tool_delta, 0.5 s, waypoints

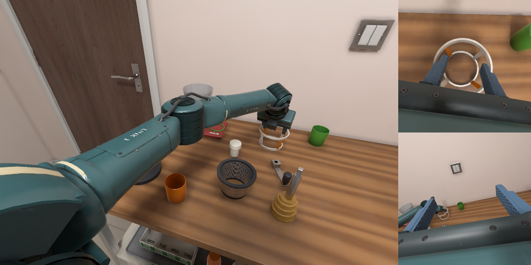R 407 -19 42, 35 7 94, 94 -1 -35, 110. L 288 384 591, 32 82 48, 83 0 -55, 60. Base. Head 34 34. Camera 460, 0 56 83, 100 0 0

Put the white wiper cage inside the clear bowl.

L494500511500500500500 B500500500
